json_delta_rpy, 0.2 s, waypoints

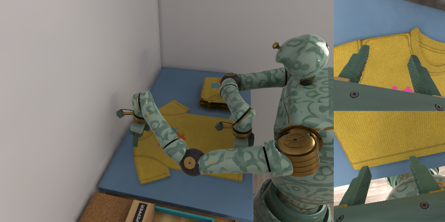R 281 133 859, -9 -2 -100, 21 -98 0, 59. L 699 220 862, 21 4 -98, 21 -98 1, 60. Base. Camera 234 827 1614, 36 -69 -63, -90 -44 -3

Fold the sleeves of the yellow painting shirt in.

{"right": {"position": {"x": 0.0, "y": -0.1, "z": -8.9}}, "left": {"position": {"x": -0.3, "y": -0.5, "z": -8.8}}, "base": {"forward": 0.0, "left": 0.1, "turn_left": 0.0}}
